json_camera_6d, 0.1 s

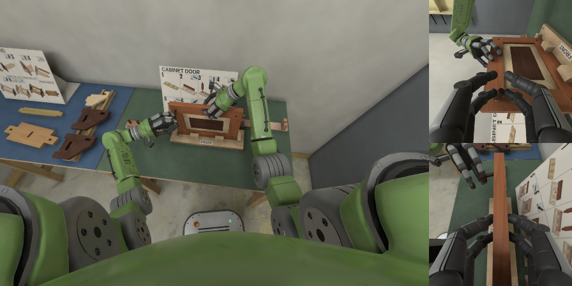R -32 -146 727, -65 28 71, 13 -88 46, 15, tips 18 -15 146, 18 16 146, -18 16 146, -18 -15 145. L -179 -98 723, 92 -34 19, 0 47 89, 10, tips 19 13 147, 18 -13 147, -18 -13 146, -18 13 146. Base. Head -5 62. Camera 815, 0 -47 -88
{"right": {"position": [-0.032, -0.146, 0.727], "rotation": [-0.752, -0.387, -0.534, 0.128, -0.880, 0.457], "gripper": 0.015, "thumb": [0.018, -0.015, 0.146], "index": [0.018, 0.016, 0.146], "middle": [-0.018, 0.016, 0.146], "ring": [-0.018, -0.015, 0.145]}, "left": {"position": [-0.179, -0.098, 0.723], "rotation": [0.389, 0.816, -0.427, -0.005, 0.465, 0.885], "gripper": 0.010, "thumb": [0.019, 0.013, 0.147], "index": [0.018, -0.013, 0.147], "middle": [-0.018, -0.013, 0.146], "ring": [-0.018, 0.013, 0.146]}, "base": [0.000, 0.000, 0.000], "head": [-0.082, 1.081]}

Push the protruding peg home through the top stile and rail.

{"right": {"position": [-0.032, -0.145, 0.730], "rotation": [-0.754, -0.388, -0.530, 0.128, -0.878, 0.462], "gripper": 0.000, "thumb": [0.018, 0.018, 0.126], "index": [0.018, -0.029, 0.115], "middle": [-0.018, -0.029, 0.115], "ring": [-0.018, 0.027, 0.115]}, "left": {"position": [-0.179, -0.099, 0.722], "rotation": [0.389, 0.816, -0.428, -0.005, 0.466, 0.885], "gripper": 0.010, "thumb": [0.019, 0.013, 0.147], "index": [0.018, -0.013, 0.147], "middle": [-0.018, -0.002, 0.142], "ring": [-0.018, 0.004, 0.143]}, "base": [0.000, 0.000, 0.000], "head": [-0.082, 1.081]}
